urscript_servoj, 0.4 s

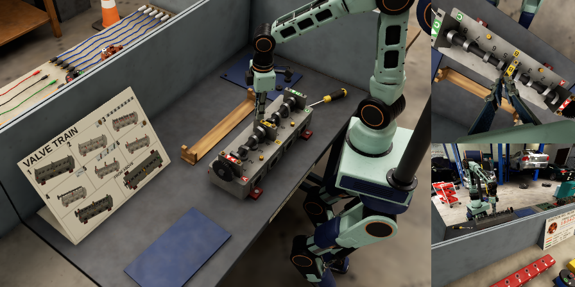R joints 25 5 34 120 -3 57 -19, 392 48 178, -2 0 -100, -49 87 1, 8. Torso joints 356. Base. Camera 159 1109 1140, 24 -65 -72, -94 -34 0
servoj([0.4307, 0.0945, 0.5871, 2.0887, -0.0575, 0.9957, -0.3270])
rq_move(240)
set_torso([0.356])
set_base([0.000, 0.000, 0.0000])

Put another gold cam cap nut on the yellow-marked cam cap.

servoj([0.3562, 0.0964, 0.5052, 2.0847, -0.0489, 0.9863, 0.5565])
rq_move(254)
set_base([0.000, 0.000, -0.0001])
